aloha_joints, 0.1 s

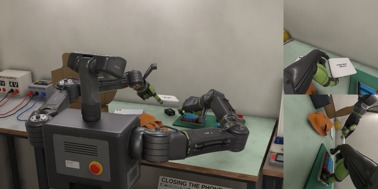R joints 78 45 -70 77 108 -46 -75, 648 -175 837, 59 13 -80, 7 97 21, 42, tips 11 10 119, 14 90 119, 6 45 63, -10 43 56, -22 42 51. L joints 98 15 -90 75 50 -67 120, 681 -5 901, 39 -51 -77, -79 -62 0, 46, tips 14 -5 124, 15 -88 125, 6 -45 63, -10 -43 56, -22 -42 51. Torso joints 222. Base. Camera -1187 -653 1607, 88 34 -33, 35 -94 -3
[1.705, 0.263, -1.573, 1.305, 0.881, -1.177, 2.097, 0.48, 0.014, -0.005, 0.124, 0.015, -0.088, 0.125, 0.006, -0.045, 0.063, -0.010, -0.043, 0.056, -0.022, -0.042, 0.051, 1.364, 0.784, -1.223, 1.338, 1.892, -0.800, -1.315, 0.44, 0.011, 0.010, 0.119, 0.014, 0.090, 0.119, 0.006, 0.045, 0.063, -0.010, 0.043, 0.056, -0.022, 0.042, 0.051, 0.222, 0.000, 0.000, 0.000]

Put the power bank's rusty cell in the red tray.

[1.706, 0.263, -1.572, 1.304, 0.882, -1.178, 2.096, 0.32, 0.017, -0.034, 0.121, 0.017, -0.062, 0.123, 0.006, -0.045, 0.063, -0.010, -0.043, 0.056, -0.021, -0.042, 0.051, 1.469, 0.762, -1.330, 1.361, 1.782, -0.832, -1.190, 0.43, 0.013, 0.010, 0.118, 0.015, 0.087, 0.117, 0.006, 0.044, 0.069, -0.010, 0.042, 0.061, -0.021, 0.041, 0.056, 0.221, 0.000, 0.000, 0.000]
